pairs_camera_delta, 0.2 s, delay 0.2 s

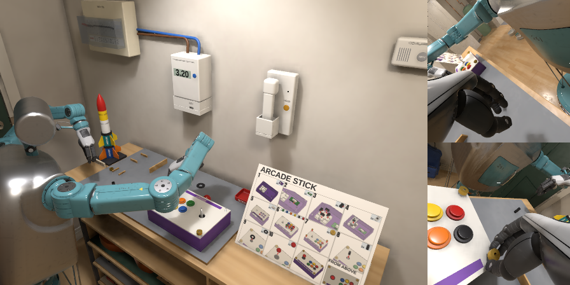R -144 176 1284, 1 89 46, -99 -6 13, 18, tips 14 30 124, 24 64 125, 6 62 125. L -559 73 1385, 1 89 46, -69 -33 65, 15, tips 15 -32 124, 24 -62 125, 6 -61 125. Base. Camera 842, -1 -89 -46

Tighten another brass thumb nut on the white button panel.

R: position x=-1 y=+0 z=+0 grip=+7 thumb thumb_x=+1 thumb_y=-3 thumb_z=+0 index index_x=+0 index_y=+3 index_z=+0 middle middle_x=+1 middle_y=+4 middle_z=+0 | L: position x=+0 y=+0 z=+0 grip=+1 thumb thumb_x=+0 thumb_y=+0 thumb_z=+0 index index_x=+0 index_y=+1 index_z=+1 middle middle_x=+0 middle_y=+1 middle_z=+0
